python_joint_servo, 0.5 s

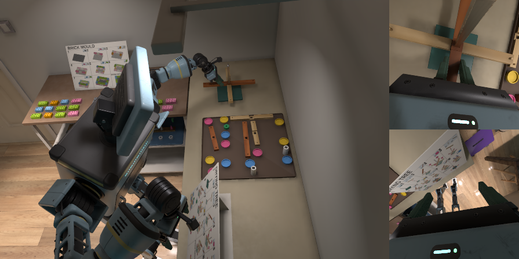R joints 143 42 -87 104 -63 106 -114, 431 -198 403, 0 0 -100, 0 -100 0, 110. L joints 145 130 -110 80 -97 62 -26, 190 812 95, 48 22 -85, 40 -92 -1, 25. Torso joints 429. Base. Camera 727 -471 1274, -35 56 -75, 91 39 -12
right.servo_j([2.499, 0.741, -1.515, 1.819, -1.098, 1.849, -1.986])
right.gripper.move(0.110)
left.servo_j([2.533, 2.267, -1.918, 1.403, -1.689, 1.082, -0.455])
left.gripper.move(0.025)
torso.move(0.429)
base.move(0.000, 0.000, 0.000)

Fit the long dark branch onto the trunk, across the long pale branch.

right.servo_j([2.498, 0.738, -1.515, 1.816, -1.099, 1.850, -1.986])
left.servo_j([2.552, 2.265, -1.962, 1.372, -1.669, 1.054, -0.488])
left.gripper.move(0.016)
